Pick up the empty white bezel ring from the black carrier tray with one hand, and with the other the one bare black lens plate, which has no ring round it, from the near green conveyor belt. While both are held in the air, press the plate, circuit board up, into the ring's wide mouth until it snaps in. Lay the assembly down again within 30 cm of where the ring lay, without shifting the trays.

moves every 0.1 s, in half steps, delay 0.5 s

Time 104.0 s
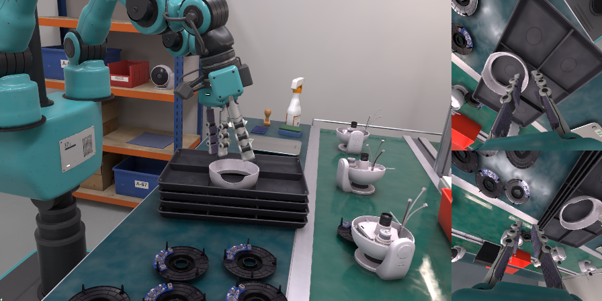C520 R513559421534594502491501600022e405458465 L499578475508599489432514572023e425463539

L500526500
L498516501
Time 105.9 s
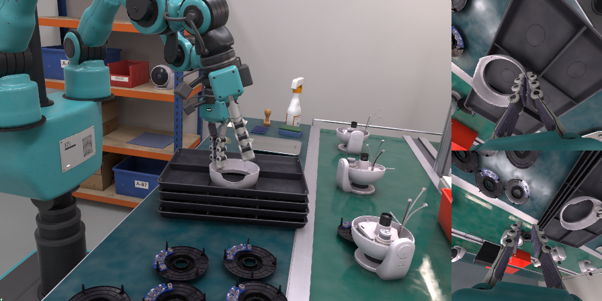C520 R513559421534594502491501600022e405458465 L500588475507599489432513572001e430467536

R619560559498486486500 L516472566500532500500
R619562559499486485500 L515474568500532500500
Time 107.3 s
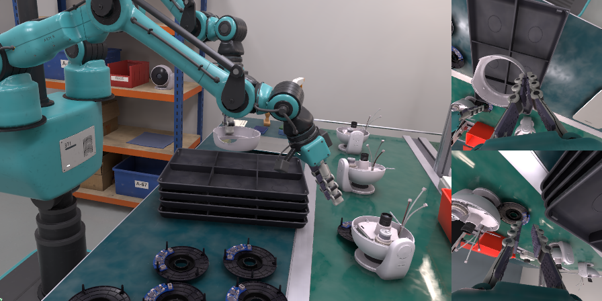C520 R567594445553585509472507596022e440499466 L505571498503599487466513593001e425457551

hold
hold
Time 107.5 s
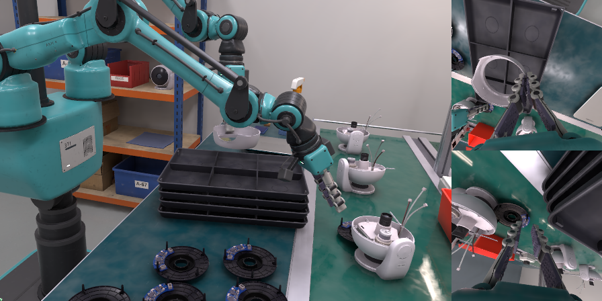C520 R570599446553584510472507596022e442504466 L506571500502599487468513594001e425457552

hold
hold
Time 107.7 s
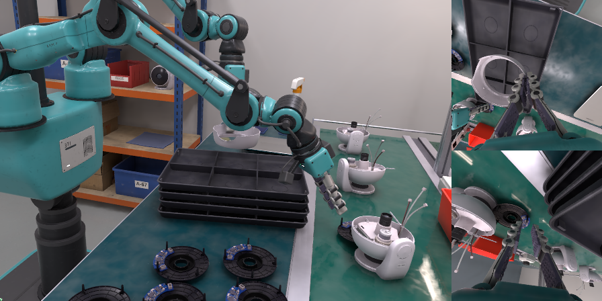C520 R570599446554584509471508595022e442505466 L506570500502599487469513594001e425457552

R497496499 L497498499
hold
hold
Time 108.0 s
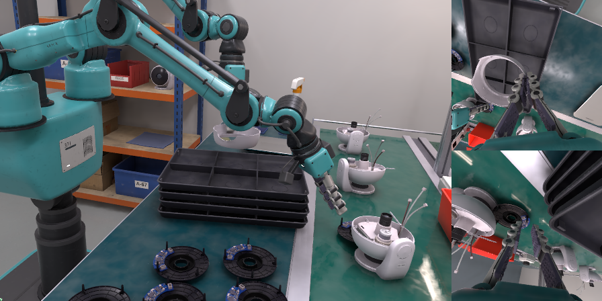C520 R570599446553584509471508595022e442505466 L506570500502599487469513594001e425457552

R507510501
R515522504
R522532505
R523532507499500498500
R518526505
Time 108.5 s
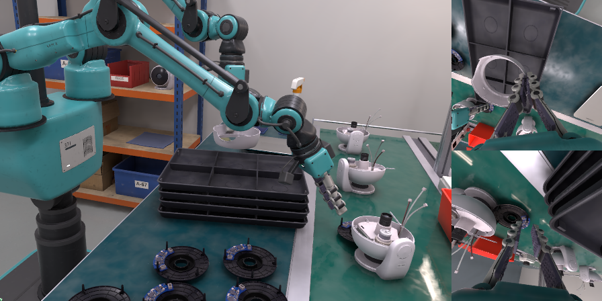C520 R570599446553584509471508595022e442505466 L506571500502599487469513594001e425457552

R513520505
hold
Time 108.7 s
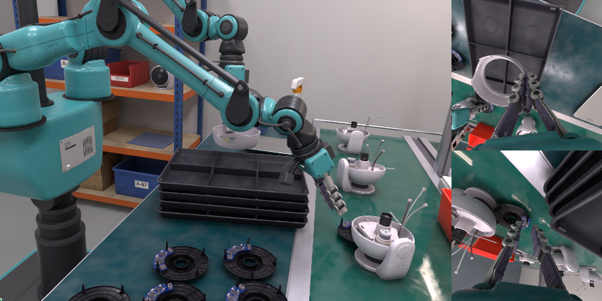C520 R570600446553584509471508595022e442505466 L506571500502599487469513594001e425457552

hold
hold
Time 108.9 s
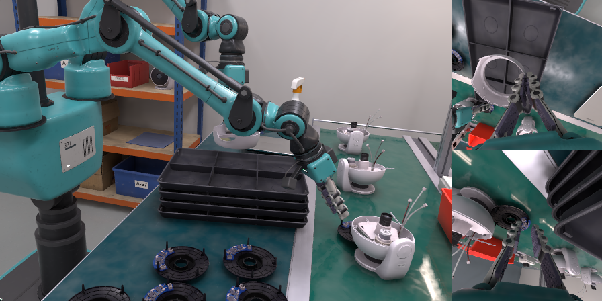C520 R572603446553584510471507595022e443509466 L506571500502599487469513594001e425457552

R498496501500500500478
R498496501
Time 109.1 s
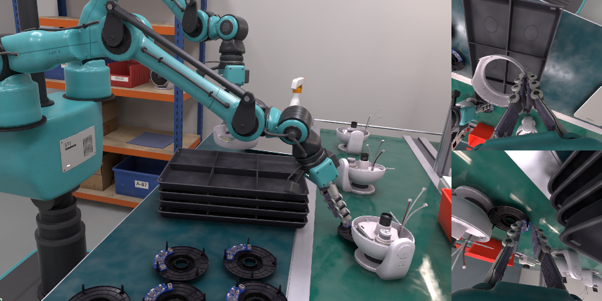C520 R574605446554584509471508595022e444513466 L506571500502599487469513594001e425457552

hold
hold
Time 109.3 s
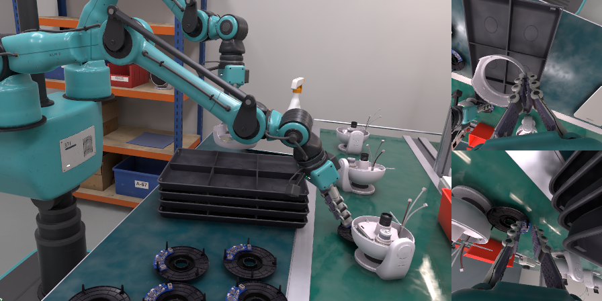C520 R574607447554584509471508595022e445515466 L506571500502599487469513594001e425457552

hold
hold
hold
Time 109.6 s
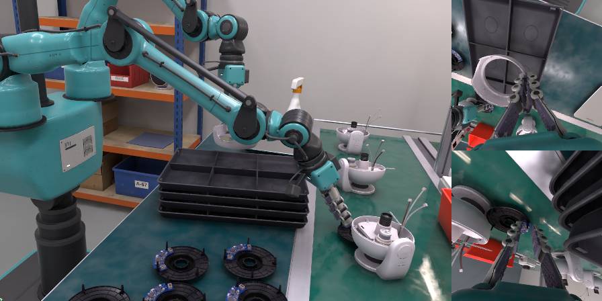C520 R574607447554584509471508595022e445515466 L506571500502599487469513594001e425457552

hold
R498490505500492500500 L502498514499512498500
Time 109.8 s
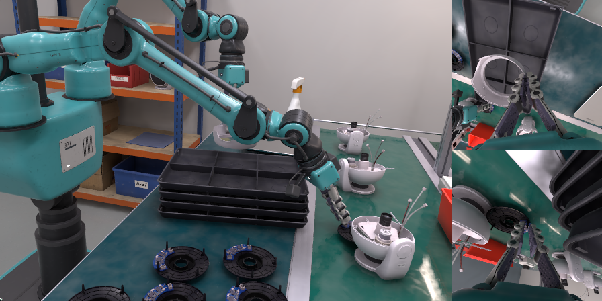C520 R575607447554584509471508595003e445515466 L506571500502599487469513594001e425457552

R497486512500482500500 L507500528501522497500
R496480520500472500500 L513504542501536497500
R494474525500462500500 L515506550501544497500
R494458529500456500500 L516506548502546499500
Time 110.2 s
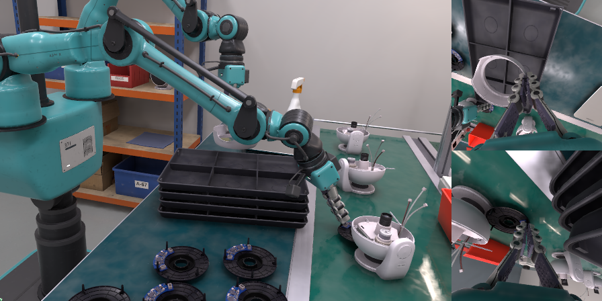C520 R575607447554584509471508595002e445515466 L506571500502599487469513594001e425457552

R490440531500452500500 L514504540504544498500
R479414534498454501500 L508500527504538498500
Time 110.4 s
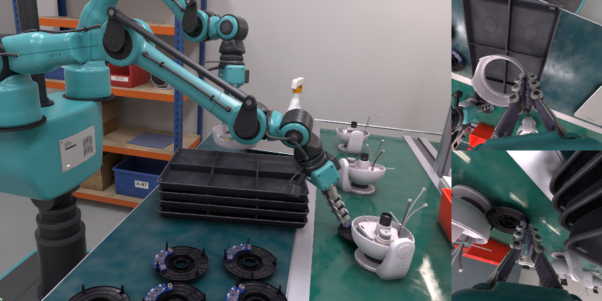C520 R575607447554584510470508595002e445515466 L506571500502599487471513595001e425457552

R462394536497460504500 L505498515503534496500
R444382535494466507500 L501494506501528497500
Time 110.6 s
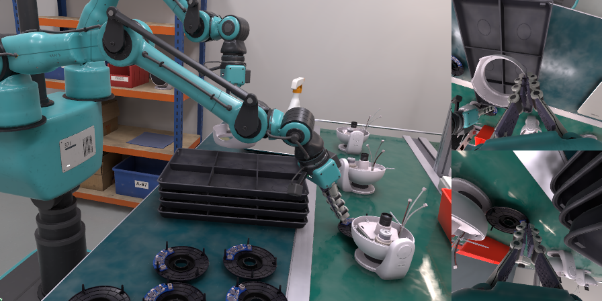C520 R574605448553584514463508592002e445515466 L507571504502599487480513597001e425457553

R429378536494472510500 L500494500501522497500
R418382537493476512500 L498494496500518500500
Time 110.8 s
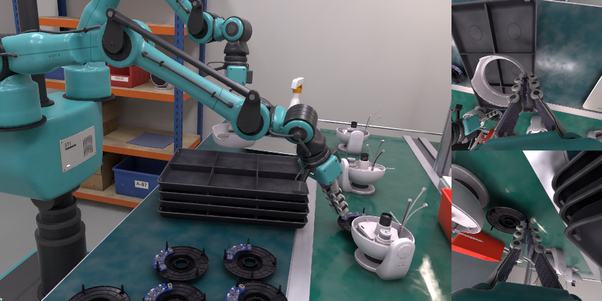C520 R574603450550584520452508587002e445516465 L509572507500599487492513599001e426457554

R408386535493476512500 L499494494500514500500
R396396534491476513500 L497494495500514500500
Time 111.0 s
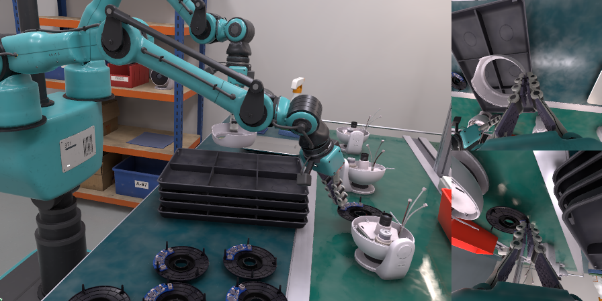C520 R573597453547584526442508581002e444515465 L510572509499599488503512599001e427458554

R387406532491476513500 L497494495500514500500
R377418530491476513500 L497494495499514498500
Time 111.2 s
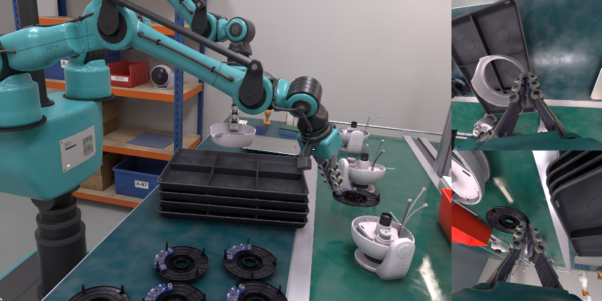C520 R569588455543585528435508575002e443507465 L510572510499599489510511599001e428458555

R370430528490476516500 L497494495499514498500
R364436527490476516500 L497494495501512497500
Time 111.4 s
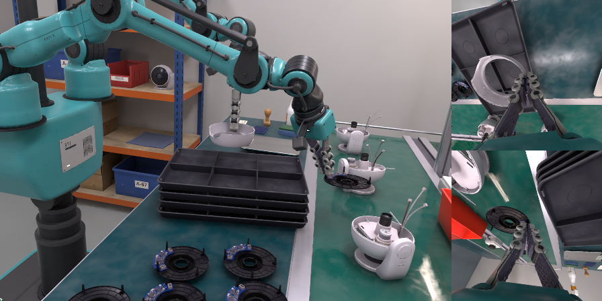C520 R562579458539587529430508571002e439497467 L510572509499599489515511598001e428458554

R363440527490478516500 L497494495502512499500
R362442526490478516500 L497494495502512499500
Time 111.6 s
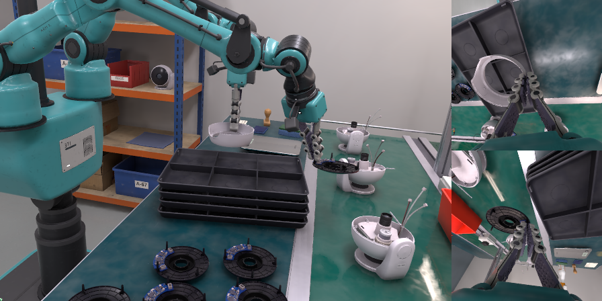C520 R555571461534589529425507566002e435487468 L510572509498599489518511598001e428458554

R362442526490476516500 L497494495500514500500
R362442526490476516500 L499494494500514500500
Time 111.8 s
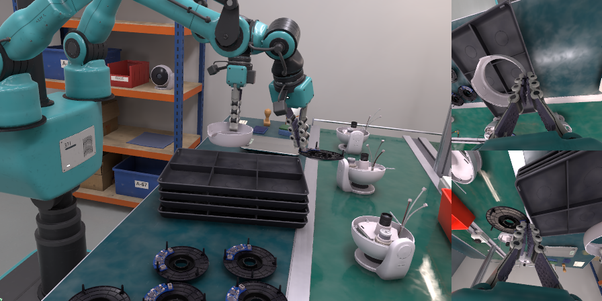C520 R546565463530591529421506561002e430478470 L510572508498599489522511597001e428458554

R363444527490476516500 L499494494500514500500
R362446532490476516500 L499494494499512498500
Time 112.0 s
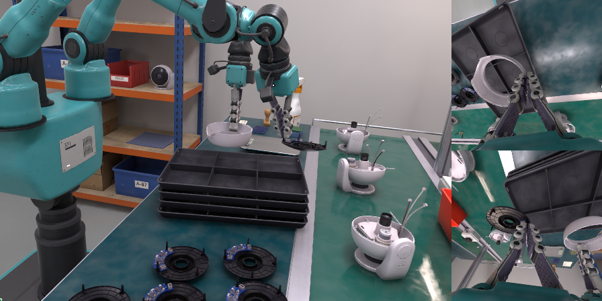C520 R536560465524593528417505556002e423471472 L510571508498599489526511596001e428458554

R368454538490474516500 L497494495499512498500
R388476553492474515500 L497492495499512498500
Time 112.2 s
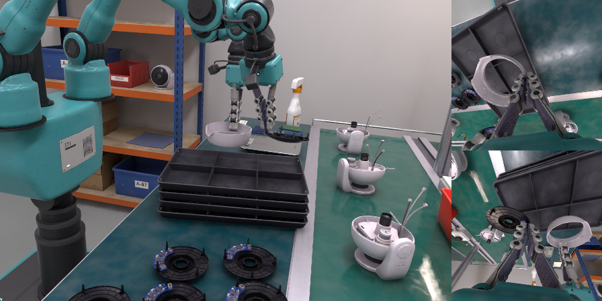C520 R525556467519594527414503551002e417464474 L510571507498599490529510595001e428458553

R412500566493474514500 L497492495500514500500
R441516568494478512500 L499494494502514499500
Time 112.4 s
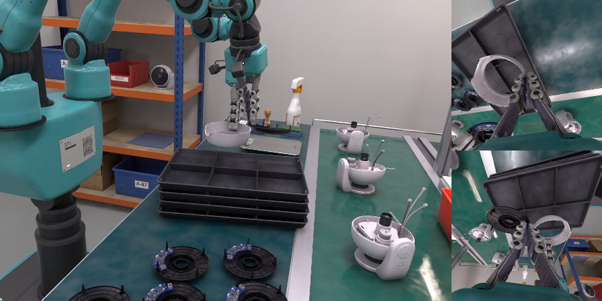C520 R515552469514596525411501545002e410458476 L510571507497599490532510594001e428459553

R465520556495484509500 L499496494502512499500
R480514538498490505500
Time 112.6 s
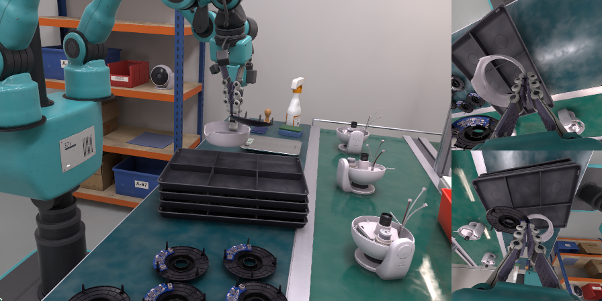C520 R505548471509597523408499539002e403454479 L510571506497599490535510593001e429459553

hold
hold
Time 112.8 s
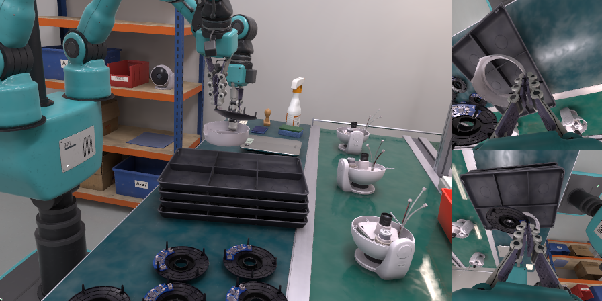C520 R496546475504598522406496533002e396450481 L509570506497599490538510592001e428459553

hold
L498496501
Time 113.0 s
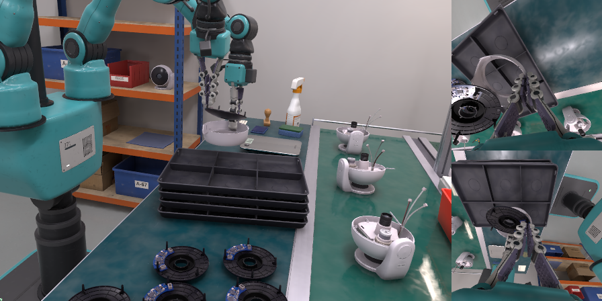C520 R491548480499598520404494527002e394449483 L510570505497600490542510590001e429459553

hold
R499500503
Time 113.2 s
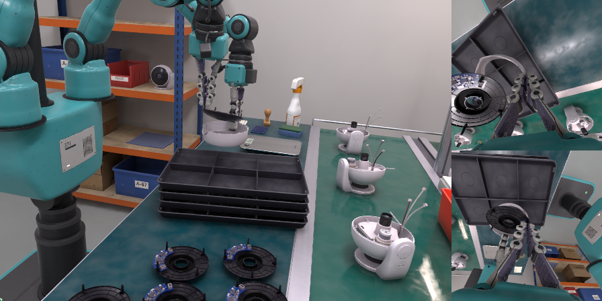C520 R490549483497598519403493525002e394449484 L510570505497600491544509589001e429459552

R502514508
R505532515
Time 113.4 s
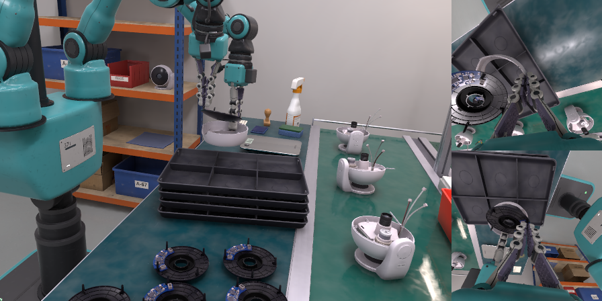C520 R490549484497598520403492524002e394449484 L509570505497600491544509589001e428459552

R508548523501502497500
R510552526503502496500
R508544525506502495500
R508530521510502493500
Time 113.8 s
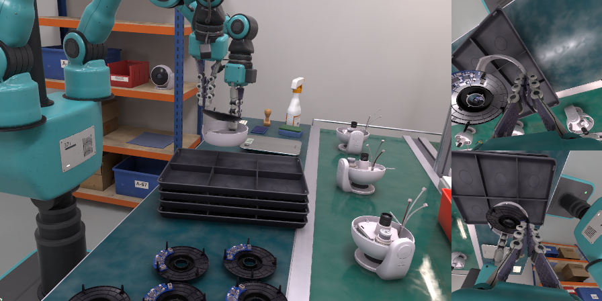C520 R490549484497598520403492524002e394449484 L509570505497600491544509589001e428459552

R503522512518500491500
R499520503525500488500
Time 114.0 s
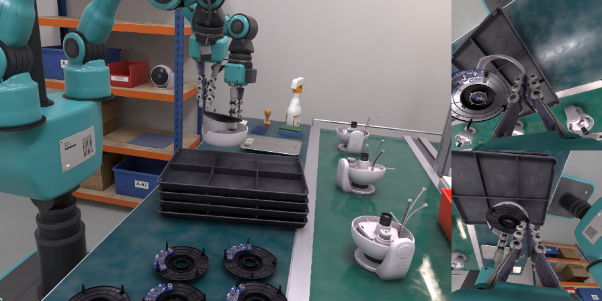C520 R490551484497598520403492524002e395449484 L509570505497600491544509589001e428459552

R496522495531500485500
R494524492533500485500
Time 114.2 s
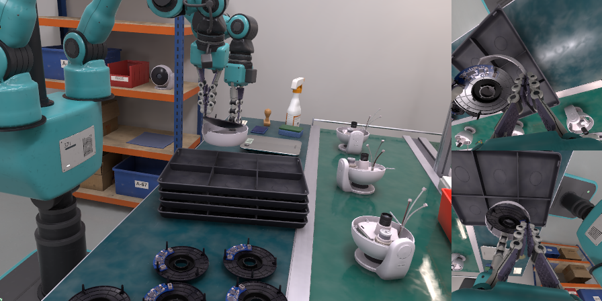C520 R491556486498598520403493525002e397450485 L510570505497600491544509589001e428459552

R494524492533500485500
R496522491531500485500
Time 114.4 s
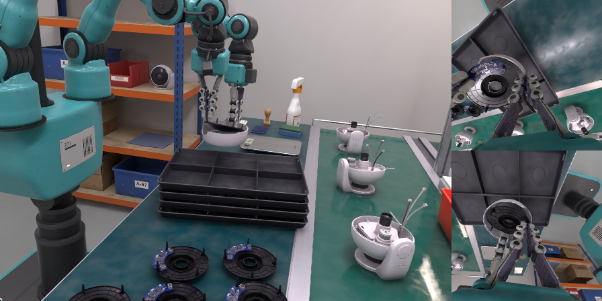C520 R492559488499598522403494525002e398451485 L509570505497600491544509589001e428459552

R495518494527500487500
R496512495520500491510
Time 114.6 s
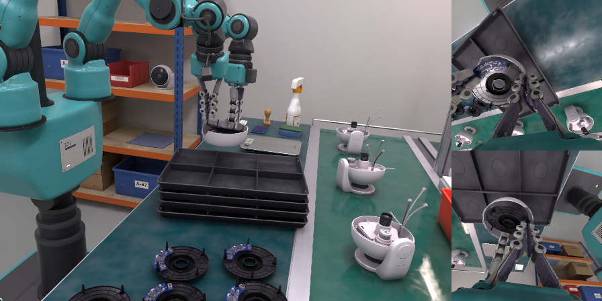C520 R492561489502596528403495525002e399451484 L509570505497600491544509589001e428459552

R496506497513500494507
hold
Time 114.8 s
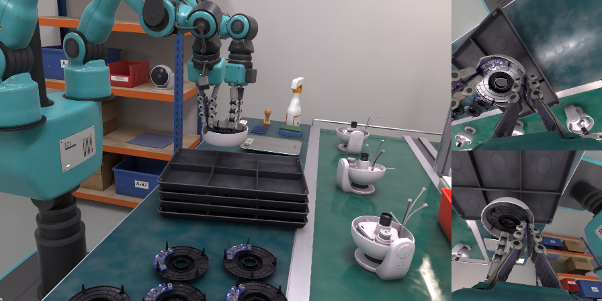C520 R492563488506593536403496524002e400452482 L509570505497600491544509589001e428459552

hold
R499496503
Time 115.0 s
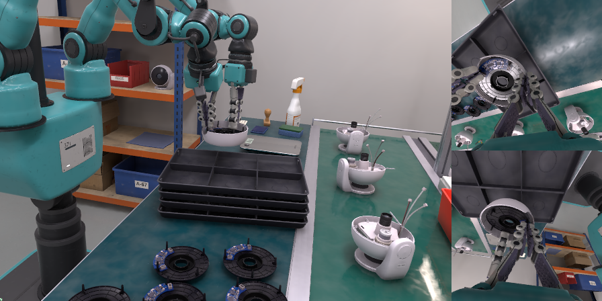C520 R491565487509589544403498524002e401453479 L509570505497600491544509589001e428459552

R504486514500506500500
R509478524499512498500
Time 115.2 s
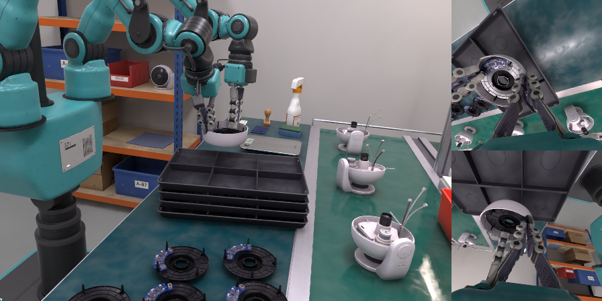C520 R491566487512586549403500524002e402454478 L509570505497600491544509589001e428459552

R515478526501526497500
R517486521503538496500
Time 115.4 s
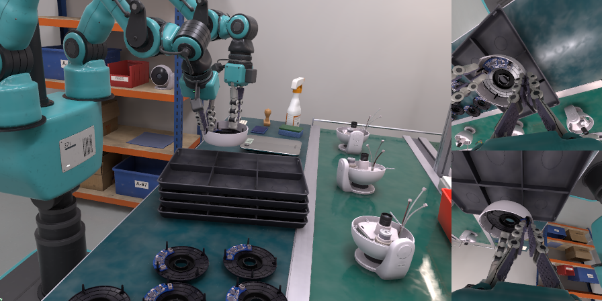C520 R491567487513585552403500524015e403454477 L509570505497600491544509589001e428459552

R521494512505548496500
R521500508505552496500
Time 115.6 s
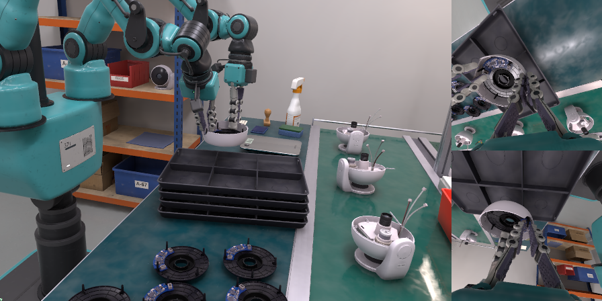C520 R491567487513585552403500524013e403454477 L509570505497600491544509589001e428459552

R520500506505554496500
R520500506505554496500
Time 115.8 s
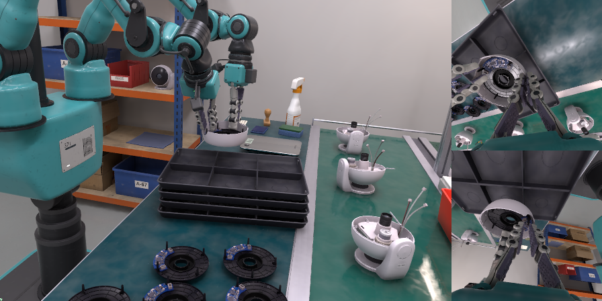C520 R492566488514585552404500526013e402454477 L509570505497600491544509589001e428459552

R520500504504554494500
R521500503504554494500
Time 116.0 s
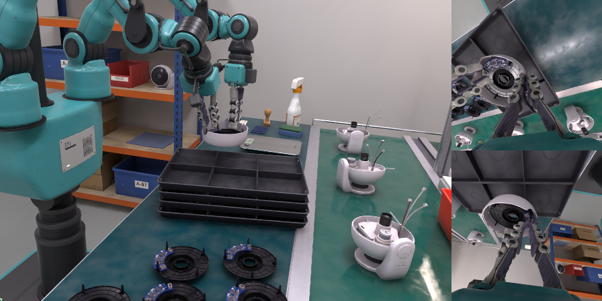C520 R493564490519584550406501534013e400452479 L509570505497600491544509589001e428459552

R521502503504554494500
R522500505505556496500
